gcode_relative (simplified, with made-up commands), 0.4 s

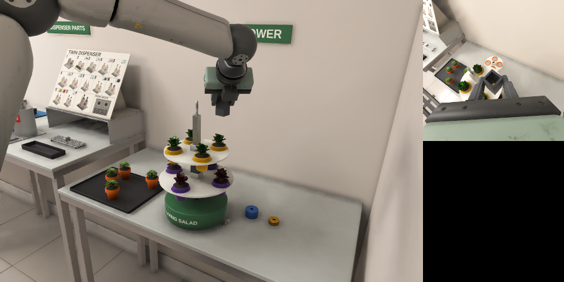R 637 -121 382, 60 43 -67, 58 -82 0, 38. Base. Camera -58 -470 560, 82 45 -35, 49 -87 2

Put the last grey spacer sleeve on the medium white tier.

G91 G1 X1.3 Y70.4 Z37.7 A-0.2 B0.0 C8.4 S1.5
